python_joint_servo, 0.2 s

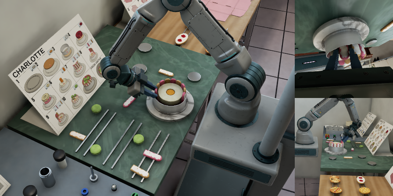R joints 9 42 31 110 -27 83 -158, 390 35 84, -61 -40 -69, 38 -91 19, 26. Torso joints 539. Base. Camera 40 898 1065, 27 -62 -74, -92 -39 -1
arm.servo_j([0.161, 0.739, 0.542, 1.923, -0.474, 1.450, -2.765])
arm.gripper.move(0.026)
torso.move(0.539)
base.move(0.000, 0.000, 0.000)

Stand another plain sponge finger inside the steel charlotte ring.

arm.servo_j([0.168, 0.727, 0.544, 1.921, -0.472, 1.462, -2.775])
